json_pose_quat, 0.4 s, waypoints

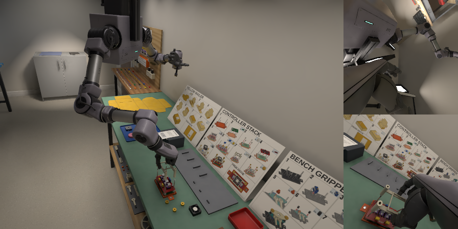R 492 -439 135, 1 1 -100, 80 59 1, 30, tips 15 14 124, 23 74 126, 5 45 62, -12 43 56, -28 40 51. L 359 107 477, 74 -64 18, 65 65 -39, 96, tips 15 12 123, 26 -105 124, 5 -106 125, -16 -106 122, -40 -102 103. Base. Camera 694 -1106 727, -26 86 -44, 95 32 7
{"right": {"position": [0.492, -0.439, 0.135], "rotation": [0.001, 0.451, 0.893, 0.007], "gripper": 0.030, "thumb": [0.015, 0.014, 0.124], "index": [0.023, 0.074, 0.126], "middle": [0.005, 0.045, 0.062], "ring": [-0.012, 0.043, 0.056], "little": [-0.028, 0.040, 0.051]}, "left": {"position": [0.359, 0.107, 0.477], "rotation": [0.652, 0.097, 0.632, -0.408], "gripper": 0.096, "thumb": [0.015, 0.012, 0.123], "index": [0.026, -0.105, 0.124], "middle": [0.005, -0.106, 0.125], "ring": [-0.016, -0.106, 0.122], "little": [-0.040, -0.102, 0.103]}, "base": [0.000, 0.000, 0.000]}

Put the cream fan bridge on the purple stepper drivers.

{"right": {"position": [0.495, -0.442, 0.127], "rotation": [0.004, 0.451, 0.893, 0.005], "gripper": 0.014, "thumb": [0.018, 0.036, 0.121], "index": [0.021, 0.054, 0.120], "middle": [0.005, 0.044, 0.063], "ring": [-0.012, 0.042, 0.056], "little": [-0.027, 0.040, 0.051]}, "left": {"position": [0.359, 0.107, 0.478]}}
